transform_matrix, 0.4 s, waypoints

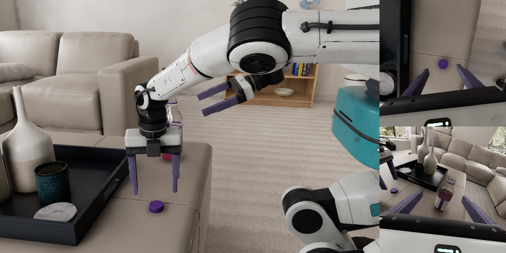R 492 -294 628, 90 17 -41, 24 -96 13, 128. L 579 31 483, 3 -11 -99, -96 -28 0, 91. Camera 391 663 888, 14 -93 -34, -99 -16 1
right matrix: 0.369 0.240 0.898 0.492 0.215 -0.962 0.169 -0.294 0.904 0.130 -0.407 0.628; gripper: 0.128
left matrix: 0.277 -0.960 0.031 0.579 -0.954 -0.279 -0.112 0.031 0.117 0.001 -0.993 0.483; gripper: 0.091

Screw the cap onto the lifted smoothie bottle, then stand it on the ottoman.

right matrix: 0.502 -0.057 0.863 0.519 -0.031 -0.998 -0.048 -0.294 0.865 -0.003 -0.503 0.545
left matrix: 0.276 -0.961 0.031 0.579 -0.954 -0.278 -0.113 0.031 0.117 0.002 -0.993 0.483
